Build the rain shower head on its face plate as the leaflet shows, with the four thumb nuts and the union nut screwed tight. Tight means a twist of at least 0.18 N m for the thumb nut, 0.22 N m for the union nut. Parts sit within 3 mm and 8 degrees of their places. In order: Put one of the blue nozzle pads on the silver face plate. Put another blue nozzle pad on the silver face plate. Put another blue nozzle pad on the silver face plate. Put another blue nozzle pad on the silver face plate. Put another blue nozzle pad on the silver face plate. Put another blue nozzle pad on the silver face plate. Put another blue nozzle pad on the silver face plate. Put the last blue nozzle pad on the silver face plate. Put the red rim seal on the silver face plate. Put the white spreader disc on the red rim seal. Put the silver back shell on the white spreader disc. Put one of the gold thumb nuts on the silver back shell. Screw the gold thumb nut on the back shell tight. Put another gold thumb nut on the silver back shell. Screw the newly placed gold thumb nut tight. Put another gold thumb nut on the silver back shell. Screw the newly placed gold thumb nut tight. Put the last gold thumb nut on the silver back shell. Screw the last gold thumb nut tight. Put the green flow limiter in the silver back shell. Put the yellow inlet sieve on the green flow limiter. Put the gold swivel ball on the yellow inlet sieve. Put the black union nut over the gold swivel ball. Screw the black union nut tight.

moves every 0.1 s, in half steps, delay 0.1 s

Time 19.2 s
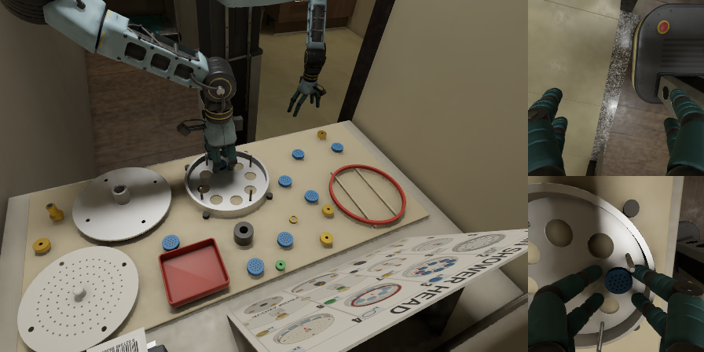C547 R483629380500600500465500594030t518478631i519524631m481526631r481478631e418535371 L557678520500600500420500440111t519566631i519434631m481434631r481566631e552555555

R497474503t500497500i500509501m500502500r500497500
R497452503i500509501m500501500
R502440504501502499500t500501500i500501500m500497499r500502500
R525446508500506500500t500506499i500489498m500491498r500508498e505484491
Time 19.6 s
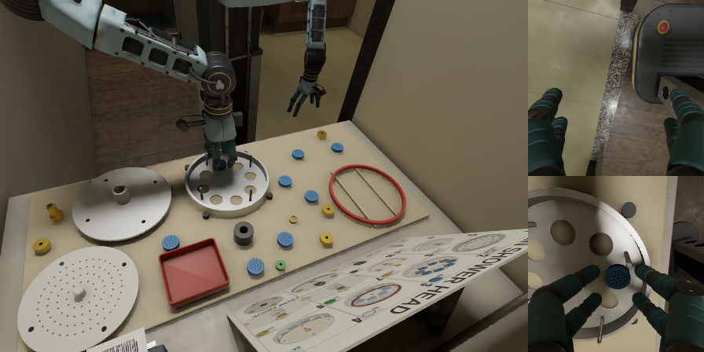C547 R483626380500600500465500594039t518475631i519530632m481527632r481475631e417533372 L557678521500600500420500440111t519566631i519434631m481434631r481566631e552555555

R552462517500512500500t500509497i500481495m500486496r500514496
R588480525500518500500t500501500i500497499m500498500r500501500
R612490533500524500500t500496501i500502501m500504501r500495501
R633496538500528500500
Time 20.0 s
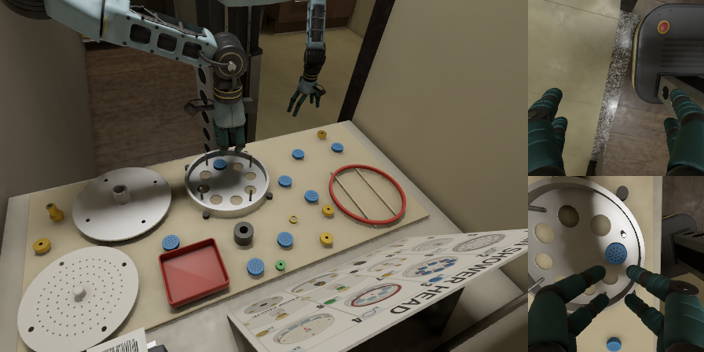C547 R490618383500600500471500596021t518481629i519518629m481517629r481484629e421533368 L557678521500600500420500440111t519566631i519434631m481434631r481566631e552555555

R641498543500530500500
R644500545501530499500
R646502547501530499500
R646504547500530497500e649540510
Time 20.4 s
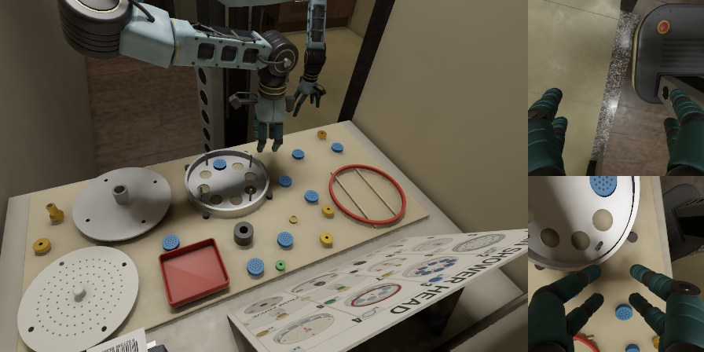C547 R514618389499600500488500599030t518477631i519523631m481523631r481477631e446543361 L557678521500600500420500440111t519566631i519434631m481434631r481566631e552555555

R646504547500532497500e647532524
R644504545500532497500
R642504546500530497500
R631504542500528497500
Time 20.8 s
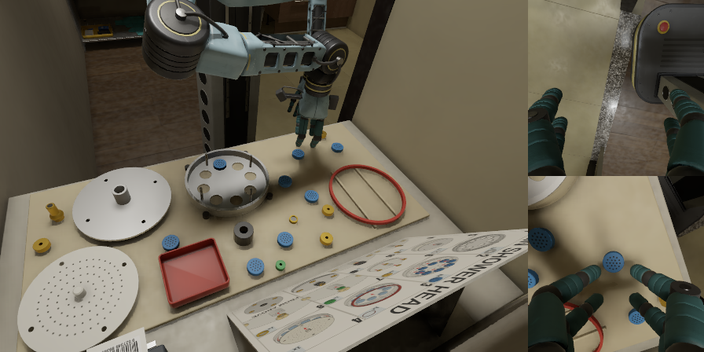C547 R539619397499600500507500600030t518477631i519523631m481523631r481477631e472550364 L557678521500600500420500440111t519566631i519434631m481434631r481566631e552555555

R615504536500526497500
R588504527500520497500
R559504518500514497500
R532502509
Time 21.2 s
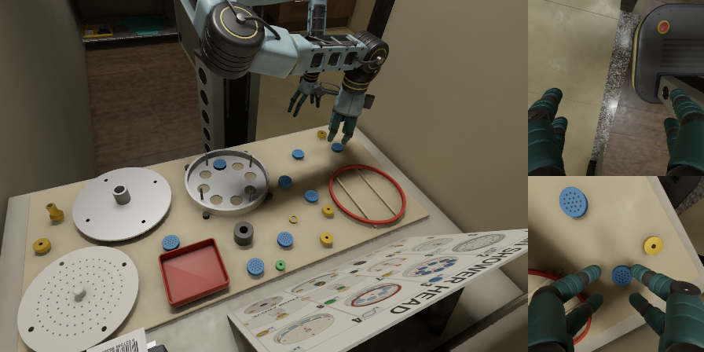C547 R561619404499600500523500597030t518477631i519523631m481523631r481477631e492552374 L557678521500600500420500440111t519566631i519434631m481434631r481566631e552555555

R511502502
hold
R499500499499500499500
hold
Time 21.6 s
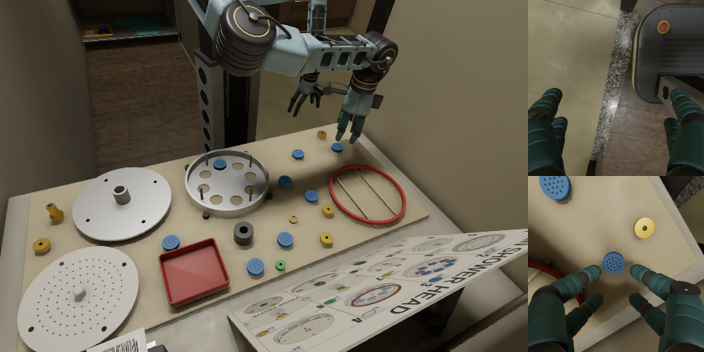C547 R565620405500600500526500597030t518477631i519523631m481523631r481477631e495553377 L557678521500600500420500440111t519566631i519434631m481434631r481566631e552555555

hold
hold
hold
R496500499
R494498498
